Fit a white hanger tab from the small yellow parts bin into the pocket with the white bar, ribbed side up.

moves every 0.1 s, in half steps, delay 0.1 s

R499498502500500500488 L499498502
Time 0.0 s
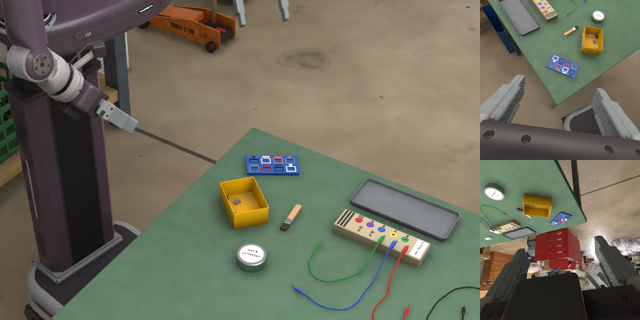C538 R448728570555575536436510576094e408620574 L521726664519575436404502473094e498615700

R503500502499496502500
R509502505497492500483
R521504506495482504500
R535510510491470508488
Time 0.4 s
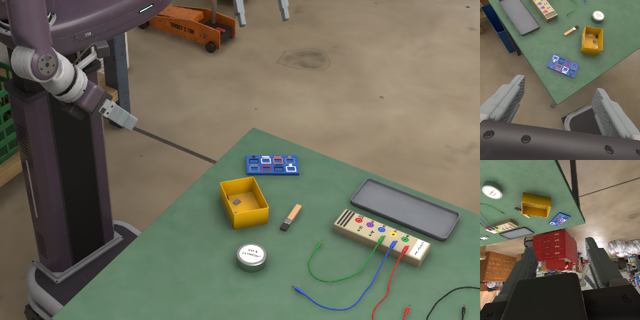C538 R450728571553576538432511573069e410620574 L521726664519575436404502473094e498615700

R554516512487460510500
R569522513483452512488
R576528513480448513500
R583534514476446514488
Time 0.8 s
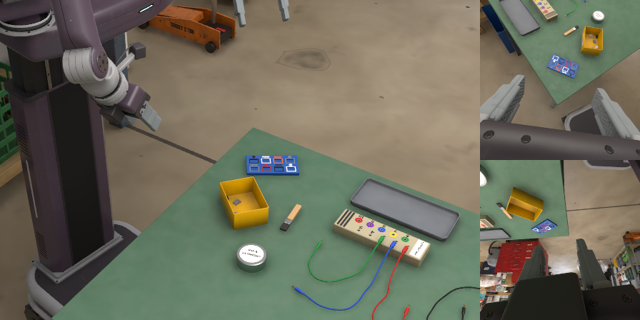C538 R463733573532584544412510546045e422623576 L521726664519575436404502473094e498615700

R587540512473448512500
R588544510471452511487
R589548509471458508500
R591552507469462504500
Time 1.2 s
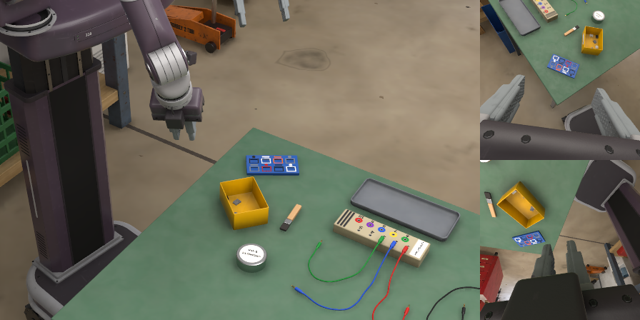C538 R482742575507594533400505507020e442632582 L521726664519575436404502473094e498615700

R589556506468466503500
R585558505469470501500
R578554504471474498500
R563546503475480496500
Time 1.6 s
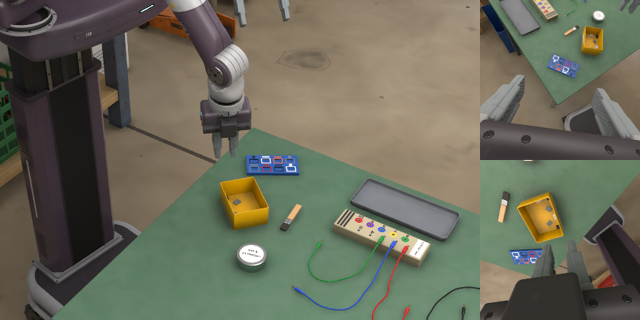C538 R502755576498599512402501480020e458646590 L521726664519575436404502473094e498615700

R546534500482486497500
R528522499488492496500
R513510500494496495500
hold
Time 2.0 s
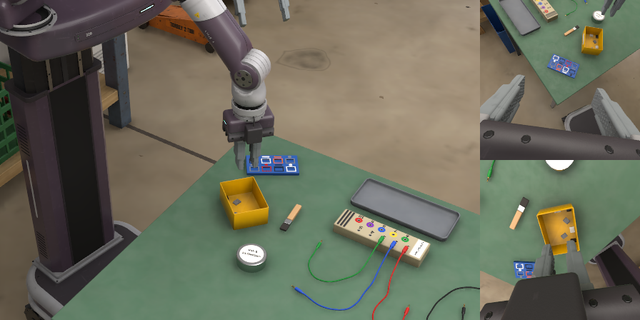C538 R512762577499600500404499471020e465656595 L521726664519575436404502473094e498615700

R498498499
R498500499500500500500
hold
R497498500
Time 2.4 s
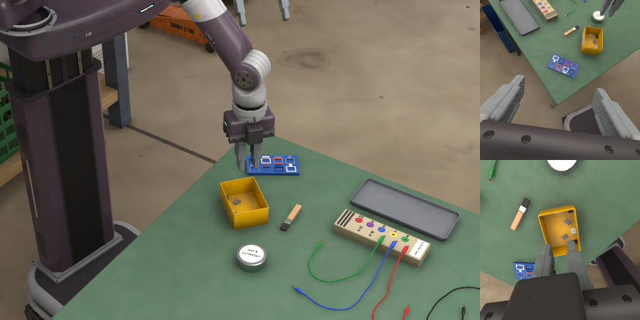C538 R512762576500600500404500471020e465657596 L521726664519575436404502473094e498615700

R496502499 L497504500
R496516499e501518498 L496518499e503520500
R497534500e501536498 L497534500e503536500
R497546500e501548498 L497544500e507546501
